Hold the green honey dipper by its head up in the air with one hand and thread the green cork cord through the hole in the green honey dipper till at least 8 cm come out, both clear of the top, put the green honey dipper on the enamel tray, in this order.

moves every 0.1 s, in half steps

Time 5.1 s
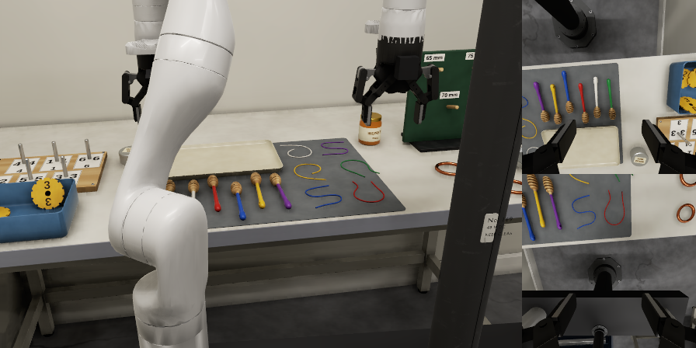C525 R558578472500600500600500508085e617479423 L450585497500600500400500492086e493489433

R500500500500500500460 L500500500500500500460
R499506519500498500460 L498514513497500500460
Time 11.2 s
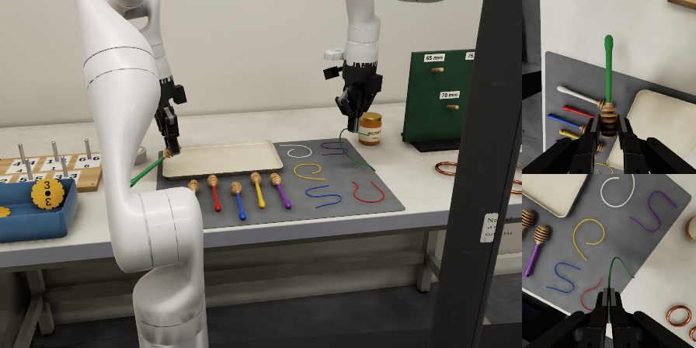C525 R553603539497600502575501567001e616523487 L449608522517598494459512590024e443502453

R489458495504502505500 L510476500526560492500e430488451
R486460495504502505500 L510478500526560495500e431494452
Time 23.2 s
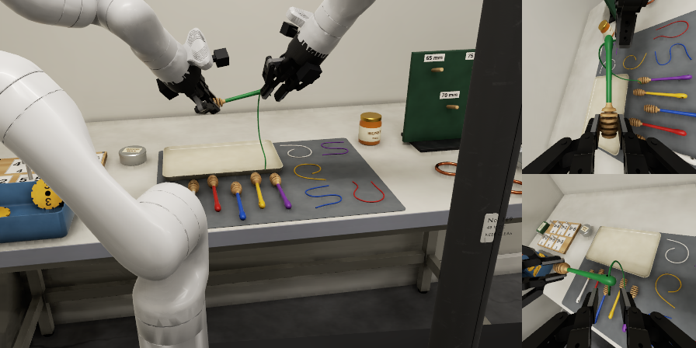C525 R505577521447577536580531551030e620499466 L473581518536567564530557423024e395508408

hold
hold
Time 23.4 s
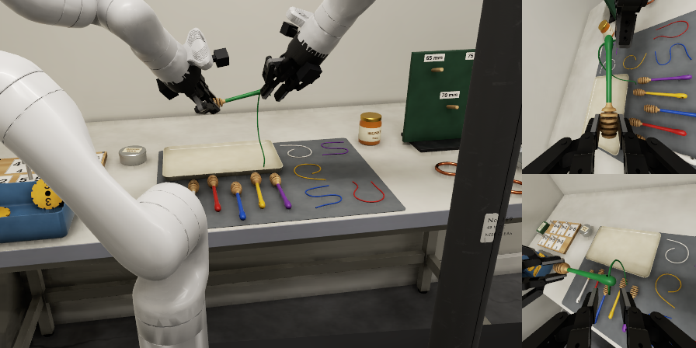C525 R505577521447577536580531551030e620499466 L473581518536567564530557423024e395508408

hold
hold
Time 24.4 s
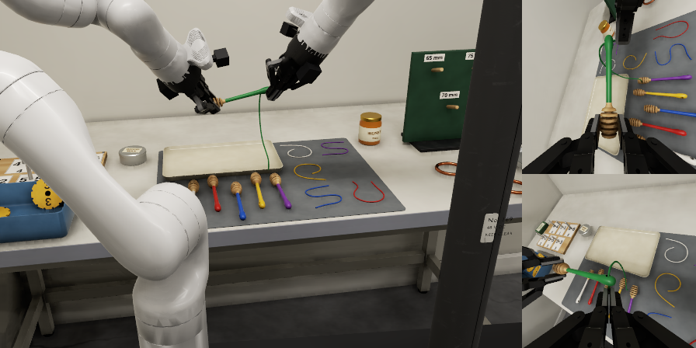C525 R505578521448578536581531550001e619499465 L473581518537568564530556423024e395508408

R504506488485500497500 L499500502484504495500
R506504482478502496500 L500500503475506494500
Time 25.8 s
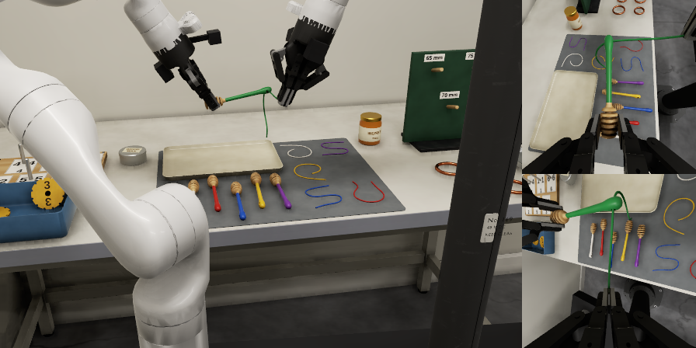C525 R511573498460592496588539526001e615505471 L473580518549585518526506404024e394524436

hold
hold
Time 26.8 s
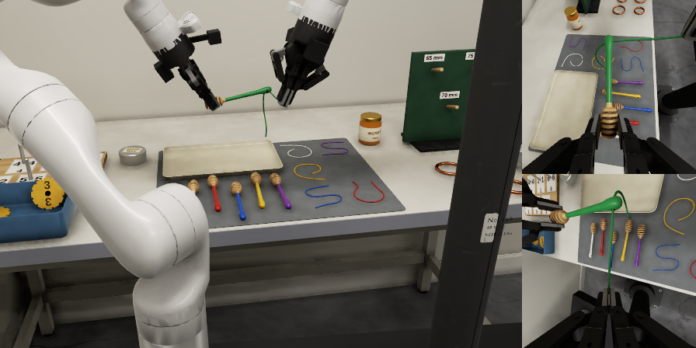C525 R511573498461592496588539526001e615505471 L473580518549585519526506404024e394524436

hold
hold
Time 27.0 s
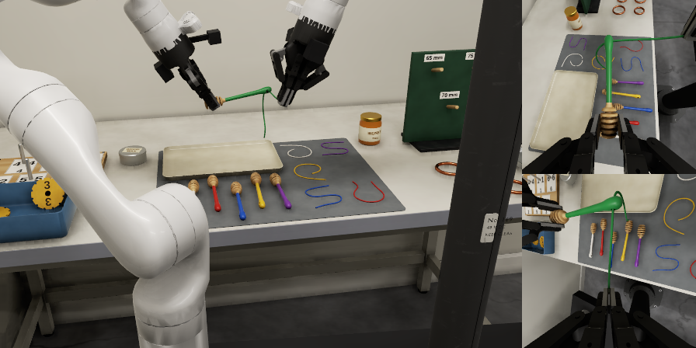C525 R511573498461592496588539526001e615505471 L473580518549585519526506404024e394524436

hold
hold
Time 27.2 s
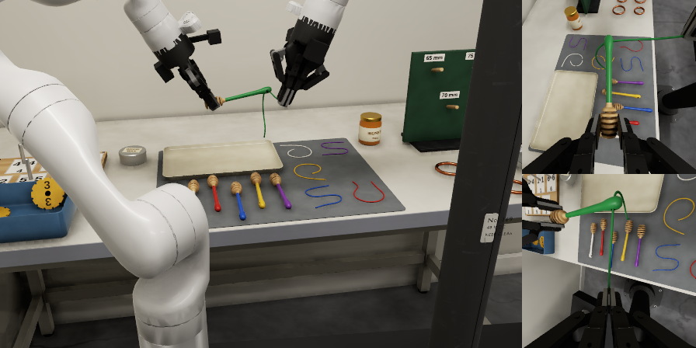C525 R511573498461592496588539526001e615505471 L473580518549585519526506404024e394524436

hold
hold
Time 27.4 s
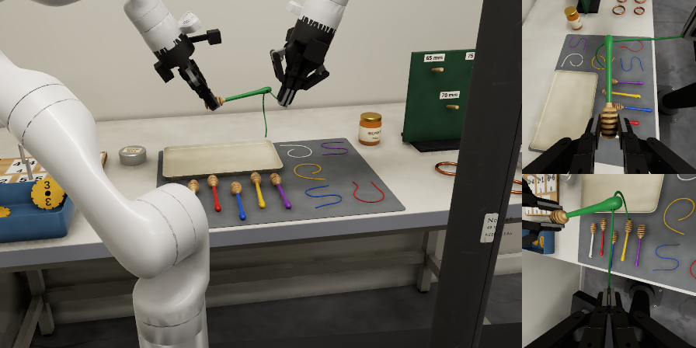C525 R511573498461592496588539526001e615505471 L473580518549585519526506404024e394524436

hold
hold
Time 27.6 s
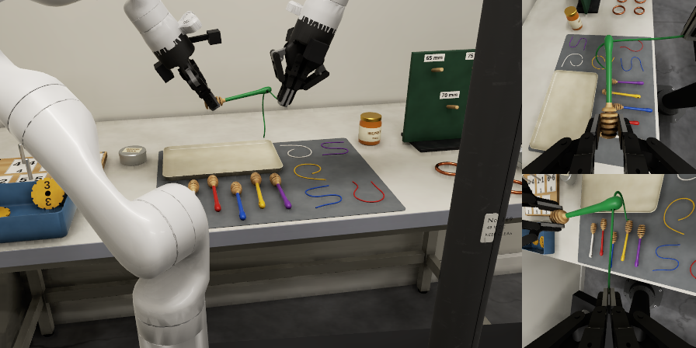C525 R511573498461592496588539526001e615505471 L473580518549585519526506404024e394524436

hold
hold
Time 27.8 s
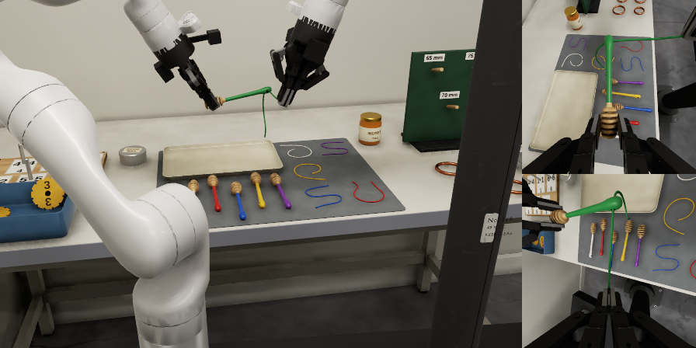C525 R511573498461592496588539526001e615505471 L473580518549585519526506404024e394524436

hold
hold
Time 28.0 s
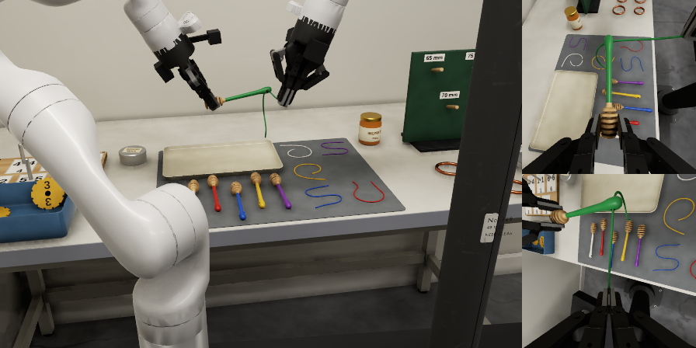C525 R511573498461592496588539526001e615505471 L473580518549585519526506404024e394524436

hold
hold
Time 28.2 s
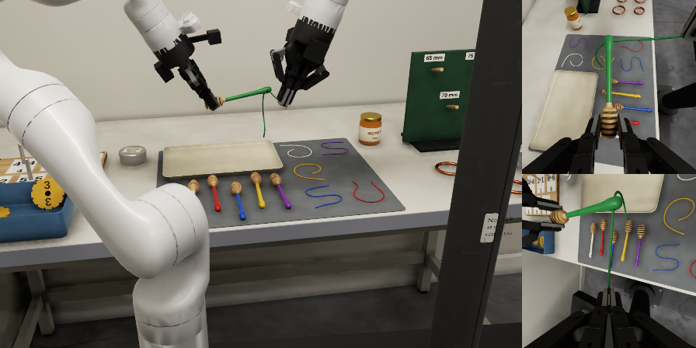C525 R511573498461592496588539526001e615505471 L473580518549585519526506404024e394524436

R503504527501498498500 L493504522499502502500
R504510555503496500500 L488508546498502503500
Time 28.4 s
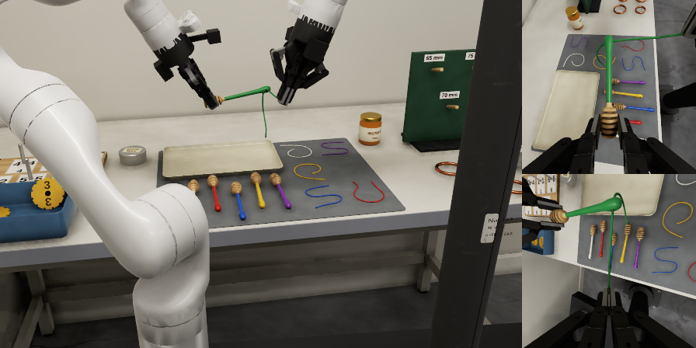C525 R511573502461592497588538528001e614505471 L472580522549586518525506403024e395525438

R506520579503496500500 L487516562
R506522584504496498500 L486516569499502504500
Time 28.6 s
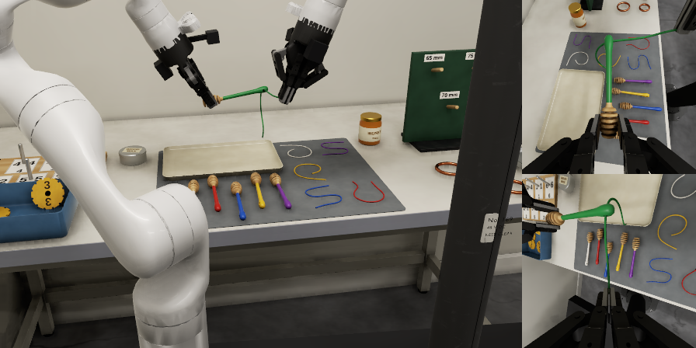C525 R512576510461592497588538530001e613510475 L470582529548586517525505403024e398527444

R505524588506496499500 L483522574498502506500
R506532589506494499500 L484526573498502506500e541534570
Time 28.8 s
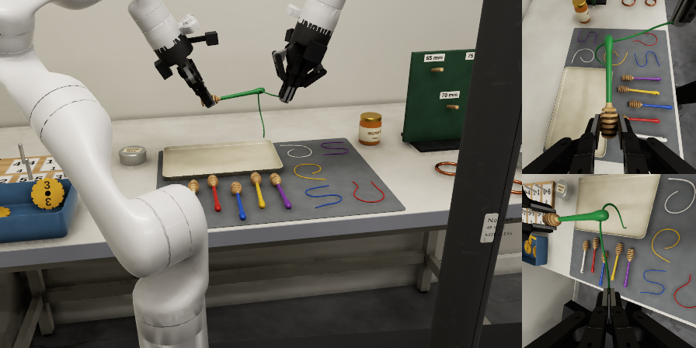C525 R513579520461592498587537532001e610515478 L468585537547587515524504403024e402529451

R504538585507494498500 L482532571498502506500
R499542579507494498500 L481538570498502506500
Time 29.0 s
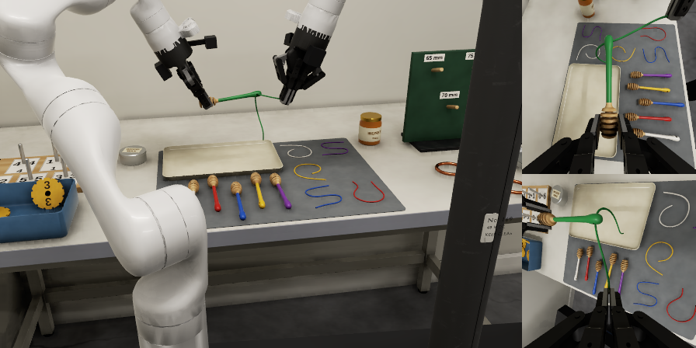C525 R513583529463593499587535535001e606521482 L466588544545588514522504403024e407534458

R499548576508494499500 L481546566497504508500
R497558572510492497500 L479554562497504508500
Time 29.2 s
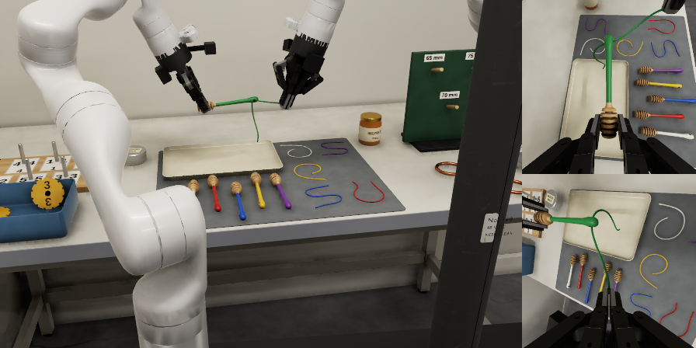C525 R513588538463593501586534539001e601527485 L464594551543590511520503402024e413538465

R489566562511492498500 L478564553497504508500
R484576548511490498500 L474572545497504510500
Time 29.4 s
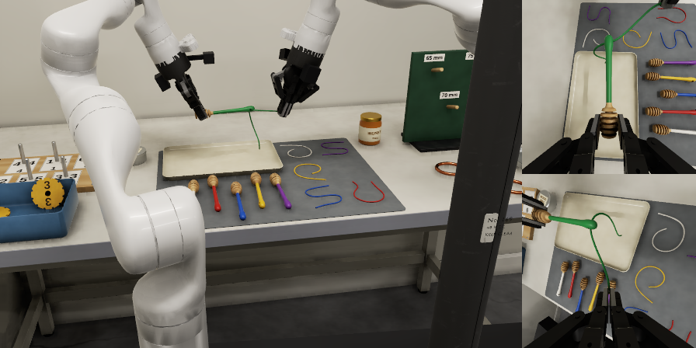C525 R512596544464593503585532543001e597534487 L461601557541591510519502402024e419543472

R483582537512490497500 L475578534497504510500
R478584523512490497500 L472582524497504510500
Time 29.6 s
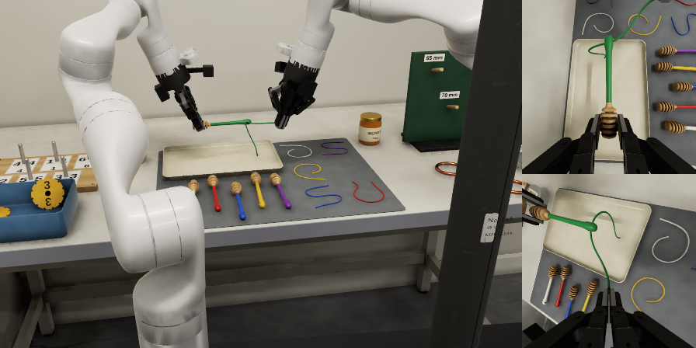C525 R510605547465594505583528548001e594539488 L459610560537592507517501401024e424548476

R472584511510492497500 L468584516497504508500
R469580505507494498500 L470582508498504506500
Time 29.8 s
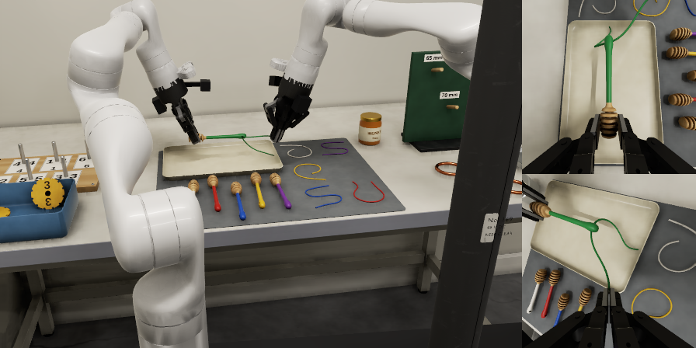C525 R508612548466594506582527550001e592544489 L456617562536593506515500401024e426553479

R470568498e490534507 L472568501499502504500
R477550498504500501524 L474552498
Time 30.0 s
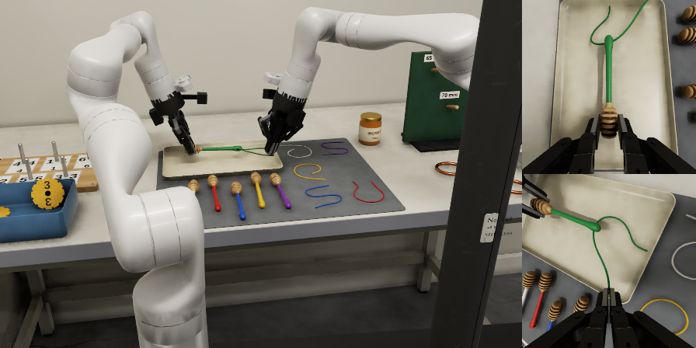C525 R505620548466594507582525552001e590548490 L453625562534594505515500401024e425557479

R487532501 L486536499e482524497
R494520498 L496524499
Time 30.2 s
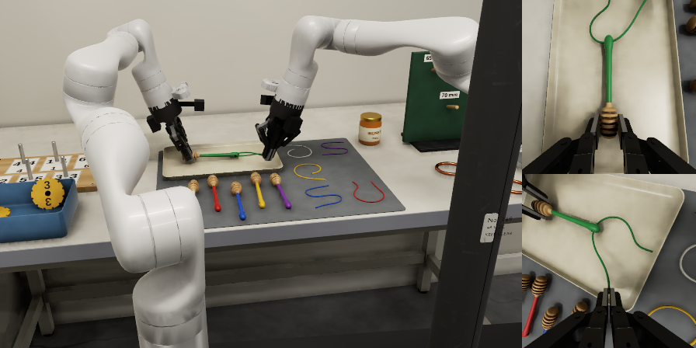C525 R503625548466594508582525552002e590550490 L451630562534594505515500401024e422560479

R500510500 L503508500
hold
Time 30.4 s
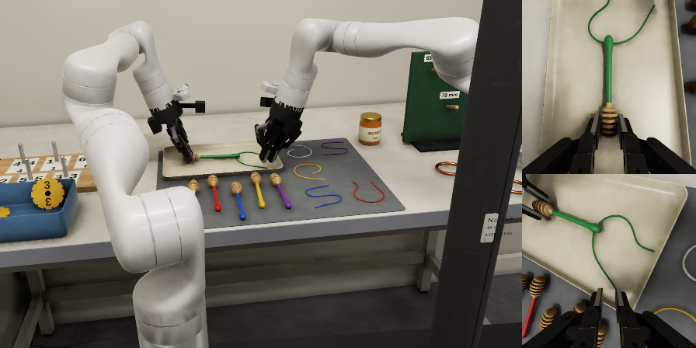C525 R503626548466594508582525552017e590550491 L452630562534594505515500401024e422560479

L497500500
hold
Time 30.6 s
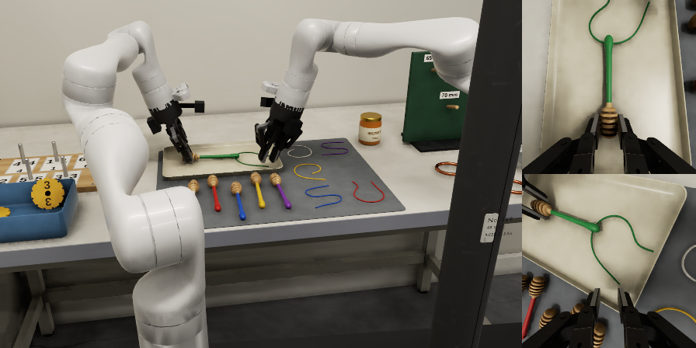C525 R503626548466594508582525552025e590550491 L451630562534594505515500401024e422560479

hold
hold
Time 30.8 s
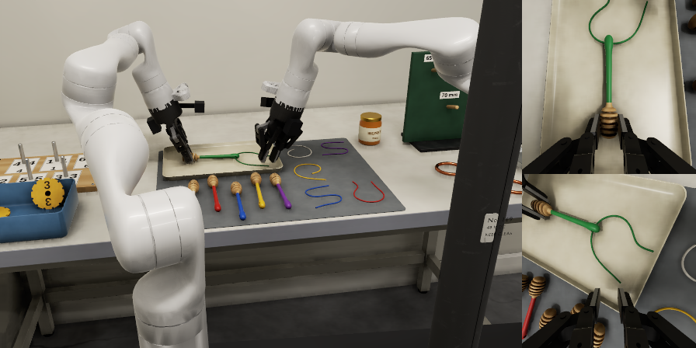C525 R503626548466594508582525552025e590550491 L451630562534594505515500401024e422560479

hold
hold
L500500500500500500518
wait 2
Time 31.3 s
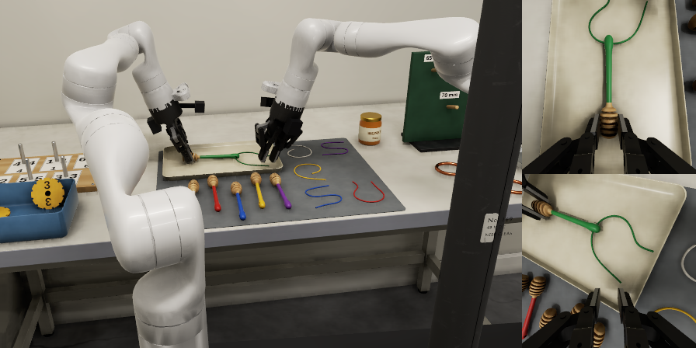C525 R503626548466594508582525552025e590550491 L451630562534594505515500401024e422560479

hold
hold
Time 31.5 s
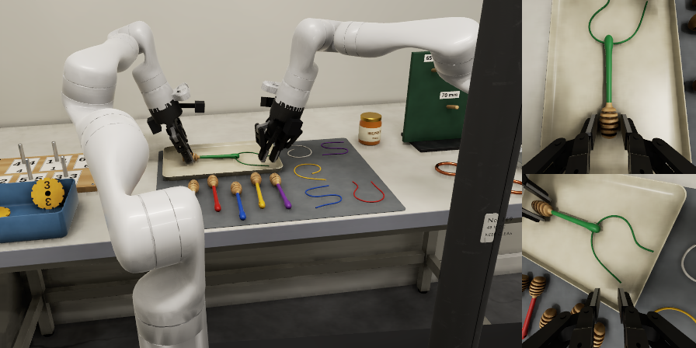C525 R503626548466594508582525552025e590550491 L451630562534594505515500401040e422560479

hold
hold
hold
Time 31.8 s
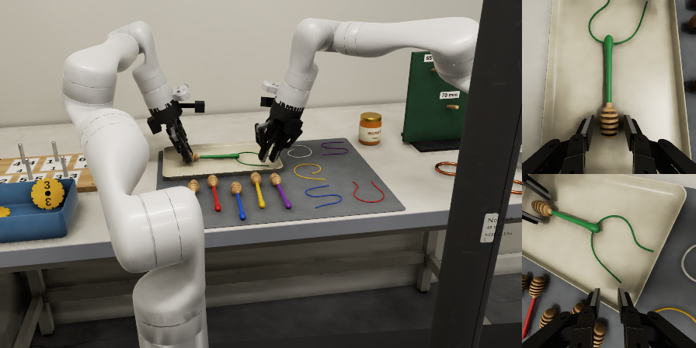C525 R503626548466594508582525552025e590550491 L451630562534594505515500401042e422560479

R504488498 L496488499
R510466497 L490466497
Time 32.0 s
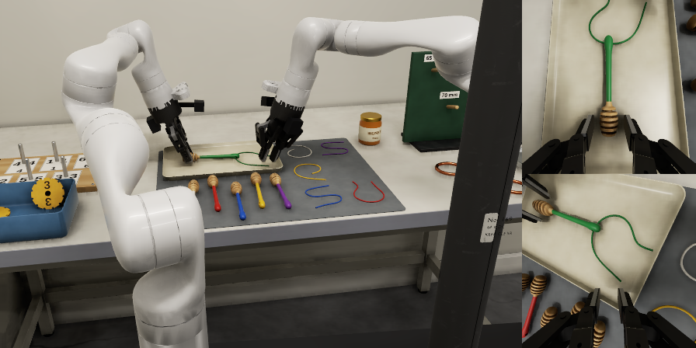C525 R504624548466594508582525552025e591549491 L451629562534594505515500401043e422560479

R515436496500500500540 L484438498500498500540
R518418496498500499540 L484418498500500500540
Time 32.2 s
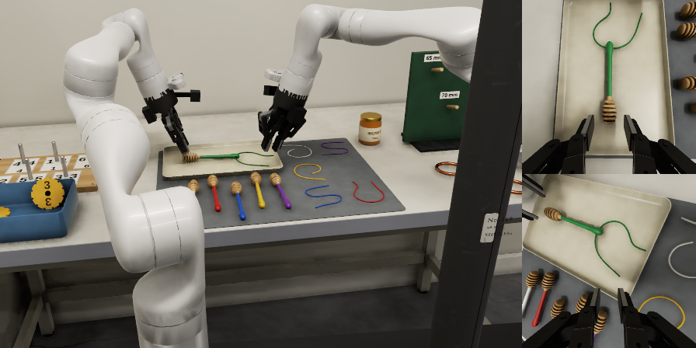C525 R506616548466594509582525552025e592545490 L448621561534594506515500401042e423557479

R514420495498500499540 L490418497500500500540
R505432496500500500540 L494432498499500502540
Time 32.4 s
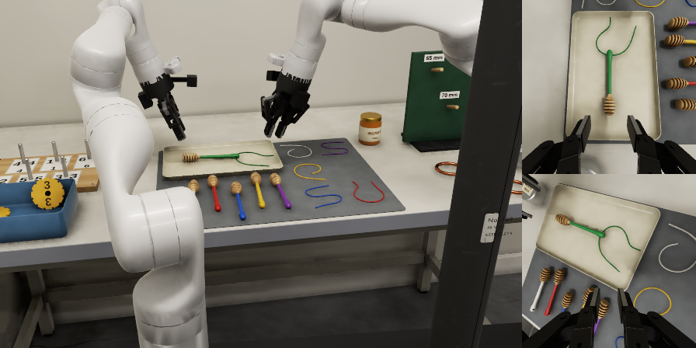C525 R507607547466594508582525552026e592541488 L447612561534594506515501401058e427552479

R502444497500500500540 L496444499499500502534
R503452500498500499540 L502452497
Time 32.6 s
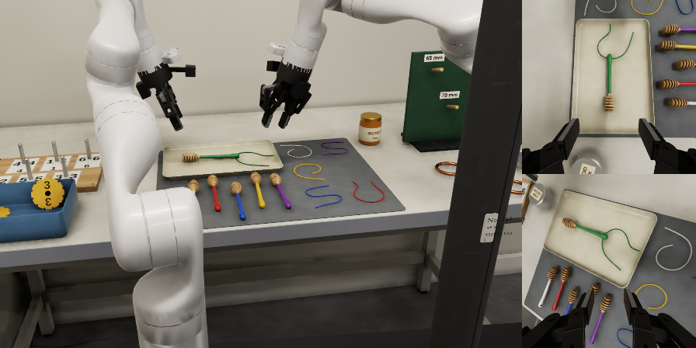C525 R507601547466594508582525552049e591539487 L447606561534594506515501401084e433551481

R502468501500500500540 L501472496
R498492496500500500529
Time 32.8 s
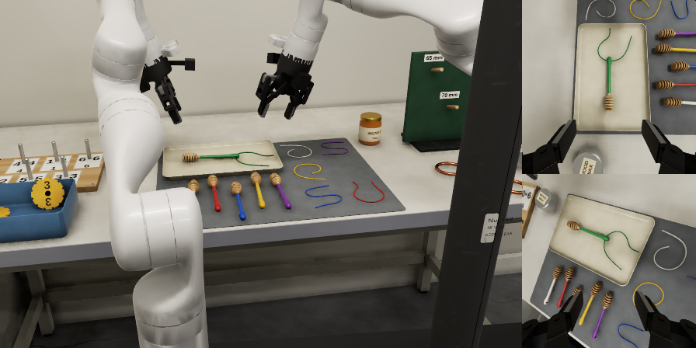C525 R507598547466594508582525552078e589539486 L447603561534594506515501401085e436549482

R500506500 L500504500
hold
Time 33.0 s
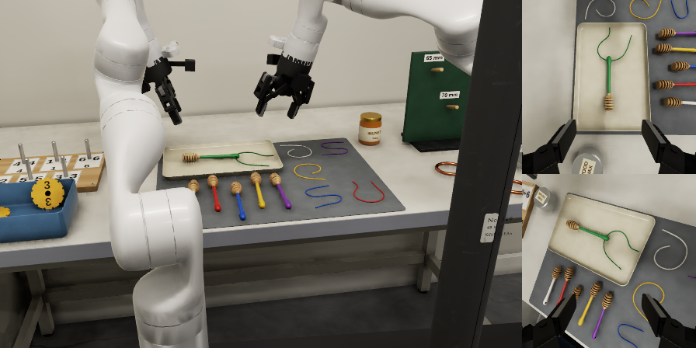C525 R507599547466594508582525552085e589539486 L447604561534594506515501401085e437550482

hold
hold
